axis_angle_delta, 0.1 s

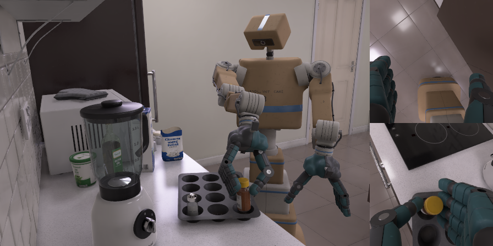R 887 -108 1010, 64 -5 -77, 11 -98 16, 28, tips 0 -29 179, 43 25 184, 14 25 184, -14 25 184, -43 25 184. L 610 149 828, 12 -9 -99, 1 -100 9, 156, tips 0 97 180, 43 -93 183, 14 -93 183, -14 -93 183, -43 -93 183. Camera 1676 -94 1409, -94 -21 -26, -21 98 -4

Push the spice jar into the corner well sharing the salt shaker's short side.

right position: 0.1 0.0 -0.5; gripper: 1.3; thumb: 0.0 2.3 -0.9; index: 0.0 -1.2 -0.3; middle: 0.0 -1.2 -0.3; ring: 0.0 -1.2 -0.4; little: 0.0 -1.2 -0.3
left position: 0.0 0.0 0.0; rotation: 0.99 0.04 -0.11 0.1
